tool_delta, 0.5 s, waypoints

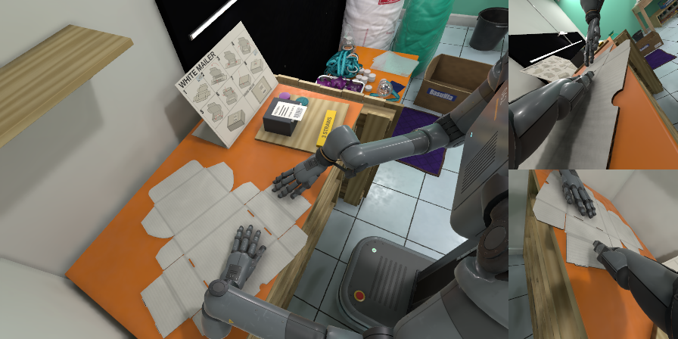R 63 788 459, -2 100 0, -98 -2 -18, 26, tips 57 103 74, 33 139 101, 6 153 101, -22 144 97. L -138 821 230, 1 93 36, -26 36 -90, 28, tips 58 -103 74, 33 -143 97, 6 -153 101, -22 -144 97. Camera 1641, -12 81 57, 99 14 0

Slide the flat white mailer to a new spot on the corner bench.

R501500514500500500501i500504494m500501500r500500500 L501506513500500500499t500500500i500501500m500501502r500500500
